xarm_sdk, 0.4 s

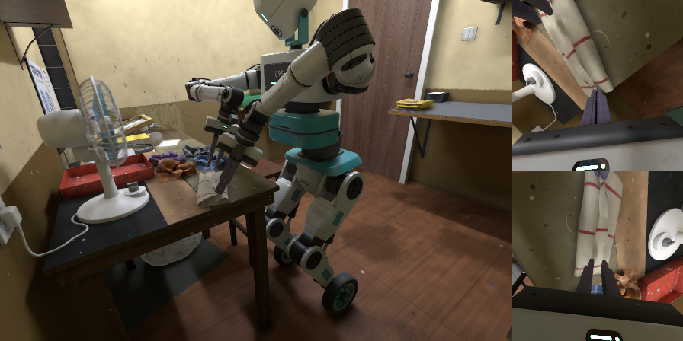R 410 -80 819, 36 -14 -92, 86 -33 38, 18. L 464 100 800, 49 -19 -85, -65 57 -50, 2. Base. Camera 714 744 1134, -47 -79 -38, -84 53 -6
right.set_servo_cartesian([409.6, -80.1, 818.7, 157.5, 0.3, 69.0])
right.set_gripper_position(118)
left.set_servo_cartesian([464.3, 100.5, 800.0, -149.9, 9.0, -126.2])
left.set_gripper_position(11)
base.move(0.0, 0.0, 0.0)

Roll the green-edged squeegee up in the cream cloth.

right.set_servo_cartesian([404.7, -89.2, 842.8, 169.9, 0.4, 69.1])
left.set_servo_cartesian([464.2, 100.4, 799.8, -149.9, 9.1, -126.2])
left.set_gripper_position(18)
base.move(-0.2, 0.0, 0.0)
